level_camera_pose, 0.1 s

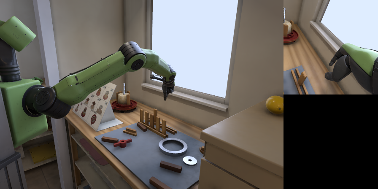R 145 333 1073, -2 98 19, 31 -18 93, 13, tips 15 27 125, 15 67 125, 7 43 74, -10 40 66. Camera 529, 0 28 96, 100 0 0
R536583518498598519531482593013t500500500i500500500m500500500r500500500

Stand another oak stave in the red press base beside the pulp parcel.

R546583501500598520541482590013
